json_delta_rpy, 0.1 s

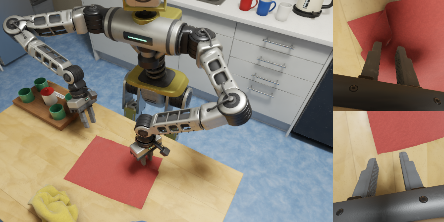R 318 -139 891, 25 31 -92, 97 0 26, 33. L 359 140 846, -1 -4 -100, 90 -43 1, 22. Base. Camera 832 422 1691, -64 -27 -72, -40 92 1

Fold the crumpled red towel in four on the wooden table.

{"left": {"position": {"x": -0.2, "y": 0.3, "z": -3.9}, "rotation": {"roll": 0.3, "pitch": -0.1, "yaw": -3.7}}}
